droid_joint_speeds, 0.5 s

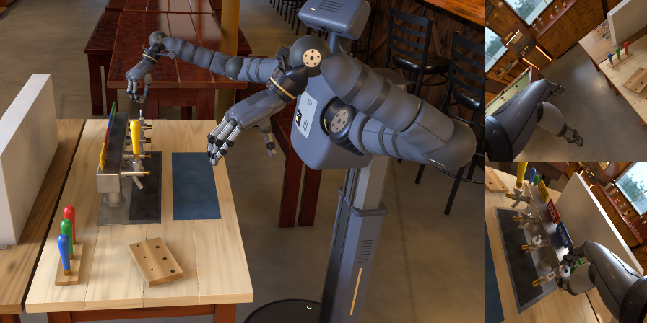R joints 55 61 -27 57 88 -83 -51, 574 -545 268, 0 0 -100, 81 59 0, 22, tips 15 27 124, 24 65 125, 6 64 125, -10 43 56, -22 41 51. L joints 28 110 6 107 108 -81 19, 403 440 529, 0 0 -100, -100 0 0, 96, tips 15 12 123, 21 -106 124, 4 -106 125, -13 -107 122, -28 -104 102. Torso joints 773. Base. Camera 609 1285 969, -21 -86 -47, -98 20 6

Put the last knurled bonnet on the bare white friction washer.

[-0.10, -0.02, 0.02, -0.02, 0.02, 0.08, -0.05, 0.92, 0.000, 0.000, 0.000, 0.000, 0.000, 0.000, 0.000, 0.000, 0.000, 0.000, 0.000, 0.000, 0.000, 0.000, 0.000, 0.00, 0.00, 0.00, 0.00, 0.00, 0.00, 0.00, 0.00, 0.000, 0.000, 0.000, 0.000, 0.000, 0.000, 0.000, 0.000, 0.000, 0.000, 0.000, 0.000, 0.000, 0.000, 0.000, 0.000, 0.000, 0.000, 0.000]
